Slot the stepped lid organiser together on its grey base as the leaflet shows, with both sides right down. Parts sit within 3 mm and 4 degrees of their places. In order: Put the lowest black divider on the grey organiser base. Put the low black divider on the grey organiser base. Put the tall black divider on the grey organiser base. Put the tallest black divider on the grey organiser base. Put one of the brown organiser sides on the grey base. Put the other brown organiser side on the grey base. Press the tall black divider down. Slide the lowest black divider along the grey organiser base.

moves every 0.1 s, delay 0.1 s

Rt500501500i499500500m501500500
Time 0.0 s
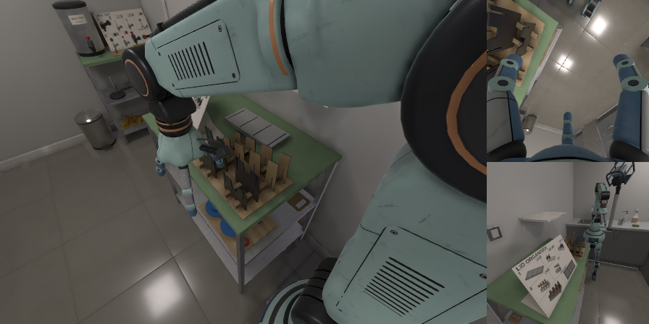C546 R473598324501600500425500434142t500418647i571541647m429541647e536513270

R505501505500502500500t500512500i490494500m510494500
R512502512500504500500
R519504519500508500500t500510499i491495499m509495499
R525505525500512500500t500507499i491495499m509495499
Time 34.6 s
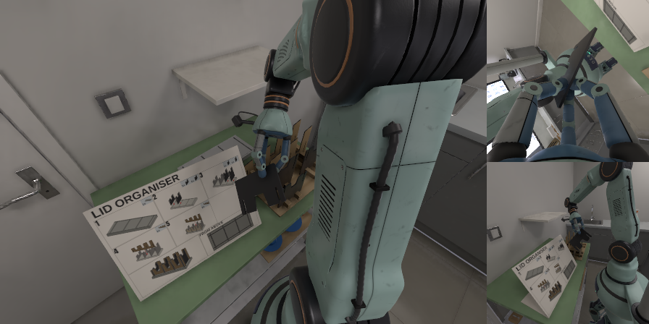C546 R515598330488571430566558548000t500491645i505505645m496505645e532517295

R479491499503482495500
R479491498504483495500
R479491498504483495500
R479491499504483495500
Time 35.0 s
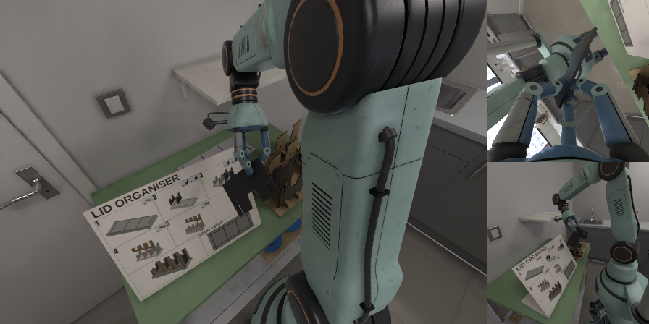C546 R506594329514575435555549568000t500491645i505505645m496505645e526517294

R479492499504483495500
R478491499504483496500
R479491499504483496500
R479492499505482496500
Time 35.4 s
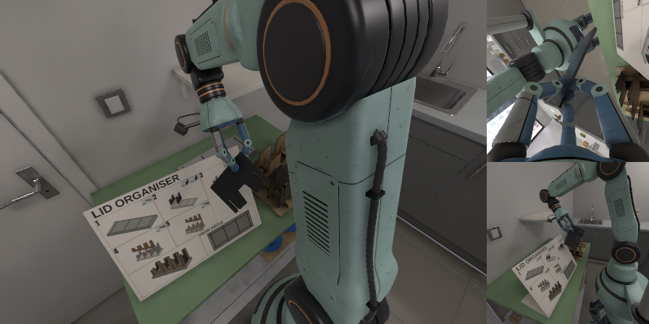C546 R498590329535577446538541583000t500491645i505505645m496505645e521518293

R479492499505482496500
R479492500505483496500
R479492500505483497500
R478491500506482497500
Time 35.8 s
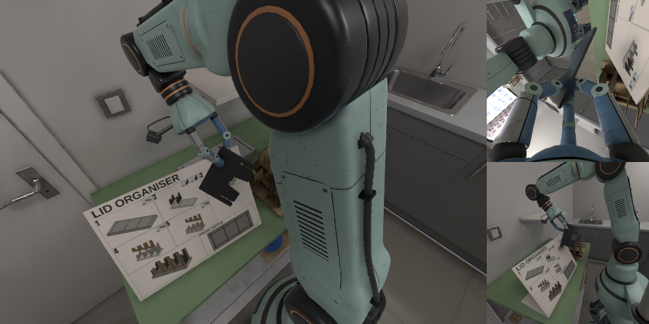C546 R489587330552577465516532593000t500491645i505505645m496505645e516519291

R478491500506482497500
R478492500506483497500
R478492500506482497500
R478491501506482498500
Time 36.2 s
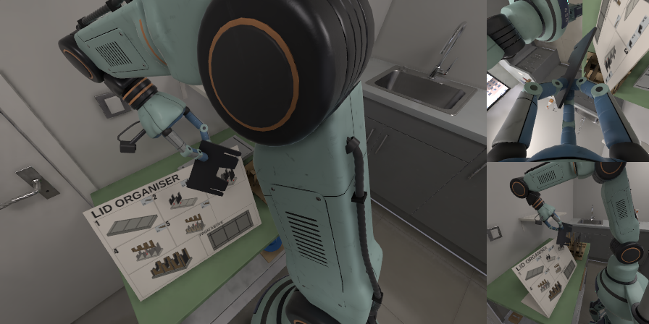C546 R480583331562577487491523597000t500491645i505505645m496505645e511520289

R477491501506482498500
R476491502506482498500
R476492503506483498500
R475492503506482499500
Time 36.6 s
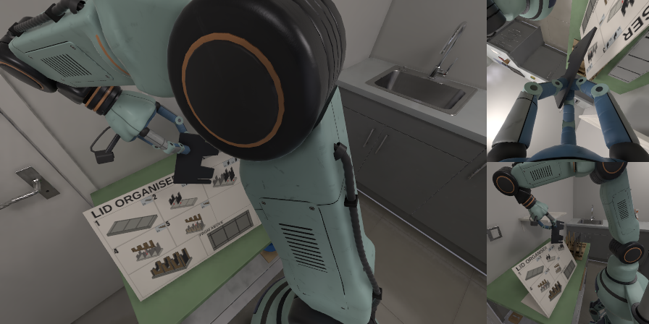C546 R469579332565575512465515593000t500491645i505505645m496505645e506521286

R474491503507482499500
R473491503507482499500
R472492504507482499500
R470492506507482499500
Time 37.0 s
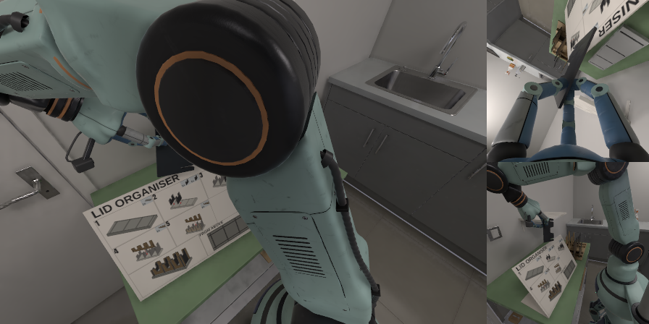C546 R457575334560572536442507581000t500492645i505505645m496505645e502522283

R467492508507482499500
R463493510507482499500
R459494512507483499500
R454498515506489499500
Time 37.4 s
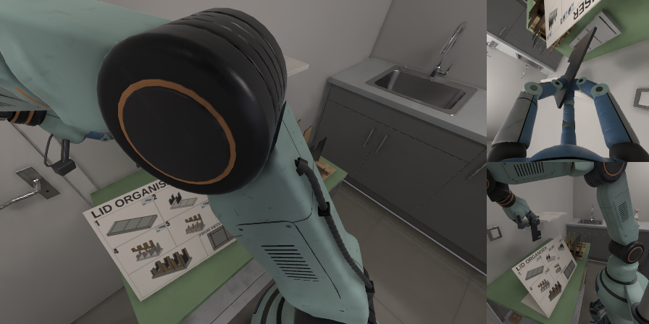C546 R441571339548566558422501563000t500492645i505505645m496505645e496524281

R451504518504496499500
R451515521503498498500
R456525521503499498500
R468536517504500499500
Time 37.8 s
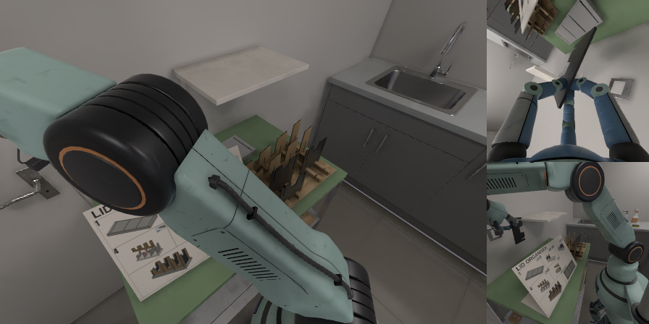C546 R421575346546561564418500558000t500492645i505505645m496505645e479537284

R478547514504500498500
R489552509504500498500
R496555504503500498500
R501556500502499499500
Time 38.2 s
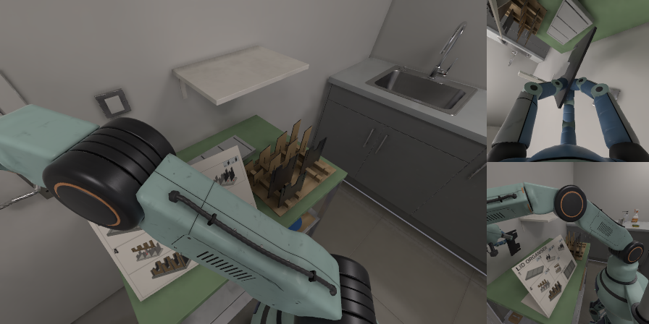C546 R412595352548556567419499558000t500492645i505505645m496505645e467551288

R504556497502499499500
R507554494502500499500
R507554493502500499500
R507553492501500499500
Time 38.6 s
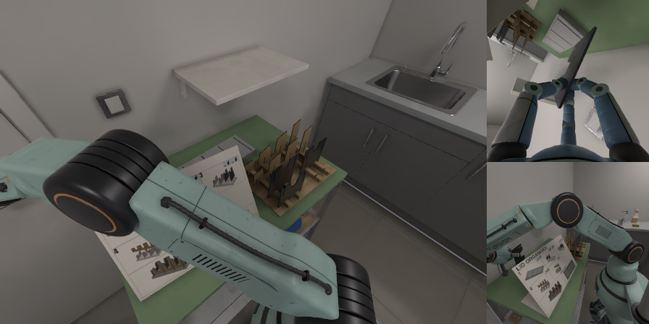C546 R414620350549553570418499558000t500492645i505505645m496505645e464555288

R507550491
R504530494500500500500
R501510497
hold
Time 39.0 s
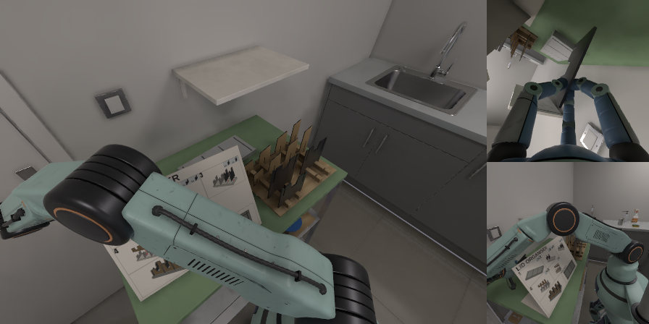C546 R417636348549551571418499557000t500492645i505505645m496505645e460561288

hold
R498516496
R496530492
R492525492
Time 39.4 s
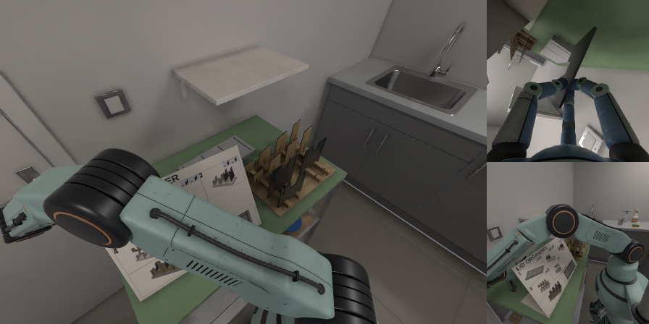C546 R416641346549552570418499557000t500492645i505505645m496505645e459563287

R489513495
R493505498
hold
hold
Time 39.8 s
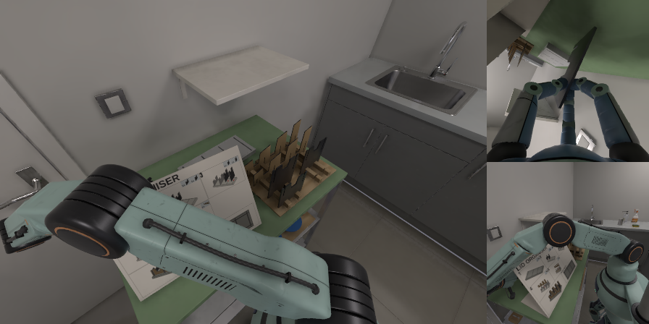C546 R413646344549552570418499557000t500492645i505505645m496505645e455569287

hold
R500500500501500499500
hold
R500500500500500500500
hold
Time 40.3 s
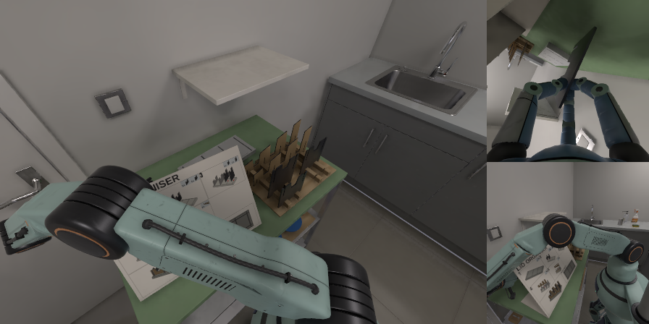C546 R413646344549551571418500557000t500492645i505505645m496505645e455570286

R500500500
R500506500501500501500
R501511500
R501511500501500501500
